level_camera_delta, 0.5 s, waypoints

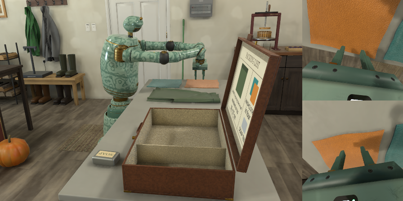R 357 472 1959, 2 99 14, -99 0 14, 46. L 390 477 2159, -2 99 -13, -99 0 16, 46. Base. Camera 546, -1 31 95, 100 4 0

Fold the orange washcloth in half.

R515531498495504500500 L519526487506504499500
